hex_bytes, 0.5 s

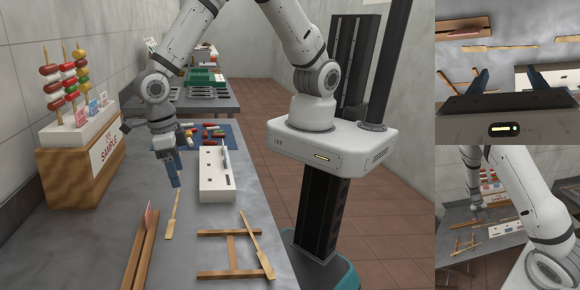R -98 351 633, 20 98 1, -6 0 100, 76. Base. Camera 451, 1 39 92, 100 -1 0

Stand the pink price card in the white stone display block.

AE74A78438048507FD4F0800800800
